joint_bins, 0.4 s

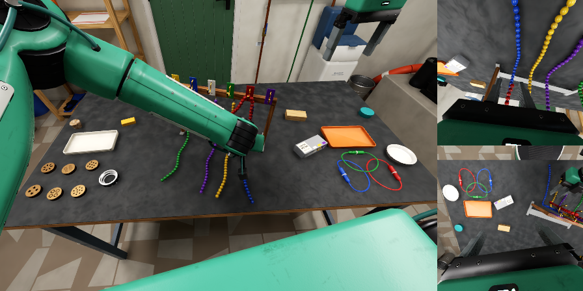R joints -17 127 23 97 125 -88 19, 521 -459 390, 0 0 -100, 0 100 0, 110. L joints 111 -10 -120 104 -122 47 -73, 498 -209 119, 48 -36 -80, 48 87 -10, 36. Torso joints 662. Camera 130 -22 598, 62 -15 -77, -24 -97 0

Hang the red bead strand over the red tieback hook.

128 128 128 128 128 128 128 255 145 140 144 156 194 132 95 217 128
